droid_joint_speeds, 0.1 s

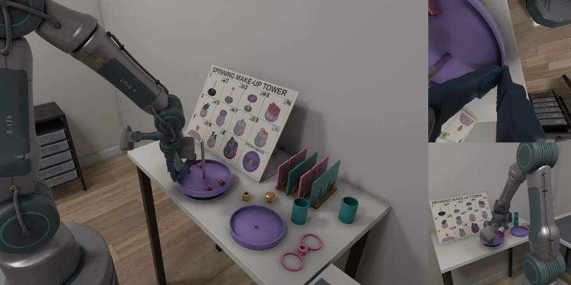R joints 0 7 134 28 33 -81, 420 61 839, 14 26 -96, -85 53 2, 1. Torso joints 21. Base. Camera 98 -618 1370, 49 72 -49, 82 -57 -2

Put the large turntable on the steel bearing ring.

[0.00, 0.00, -0.01, -0.01, 0.01, 0.01, 0.83, 0.000, 0.000, 0.000, 0.00]
